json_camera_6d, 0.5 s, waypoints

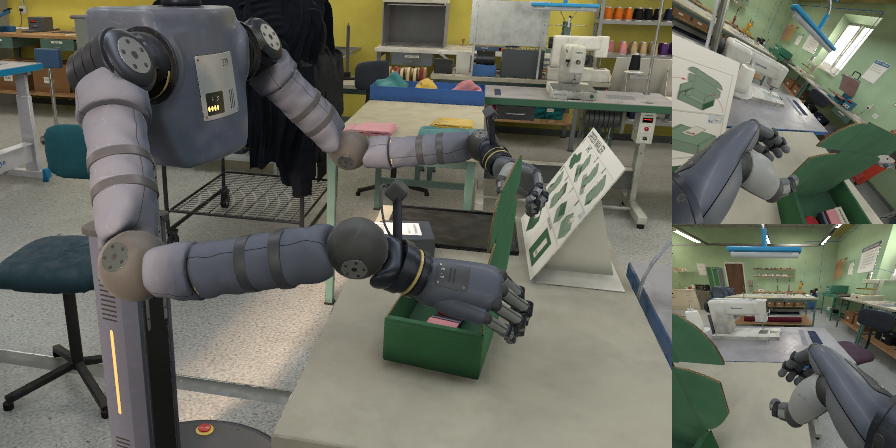R 209 116 866, 47 55 69, 85 -7 -52, 34, tips 15 22 124, 21 71 125, 4 72 125, -12 72 122, -27 74 109. L 358 -50 1305, -34 64 -69, -93 -14 34, 34, tips 15 -22 124, 21 -71 126, 4 -72 125, -13 -72 122, -27 -74 109. Base. Camera 591, 2 -94 -34
{"right": {"position": [0.209, 0.116, 0.866], "rotation": [0.239, -0.831, 0.502, 0.849, -0.073, -0.524], "gripper": 0.034, "thumb": [0.015, 0.022, 0.124], "index": [0.021, 0.071, 0.125], "middle": [0.004, 0.072, 0.125], "ring": [-0.012, 0.072, 0.122], "little": [-0.027, 0.074, 0.109]}, "left": {"position": [0.358, -0.050, 1.305], "rotation": [-0.119, -0.758, -0.641, -0.931, -0.139, 0.336], "gripper": 0.034, "thumb": [0.015, -0.022, 0.124], "index": [0.021, -0.071, 0.126], "middle": [0.004, -0.072, 0.125], "ring": [-0.013, -0.072, 0.122], "little": [-0.027, -0.074, 0.109]}, "base": [0.000, 0.000, 0.000]}

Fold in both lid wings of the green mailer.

{"right": {"position": [0.198, 0.104, 0.899], "rotation": [0.194, -0.969, 0.153, 0.912, 0.121, -0.392], "gripper": 0.034, "thumb": [0.015, 0.022, 0.124], "index": [0.021, 0.071, 0.125], "middle": [0.004, 0.071, 0.126], "ring": [-0.012, 0.073, 0.122], "little": [-0.028, 0.074, 0.109]}, "left": {"position": [0.358, -0.050, 1.305], "rotation": [-0.119, -0.757, -0.643, -0.933, -0.137, 0.334], "gripper": 0.034, "thumb": [0.015, -0.023, 0.125], "index": [0.021, -0.071, 0.126], "middle": [0.004, -0.071, 0.125], "ring": [-0.013, -0.072, 0.122], "little": [-0.027, -0.073, 0.109]}, "base": [0.000, 0.000, -0.001]}
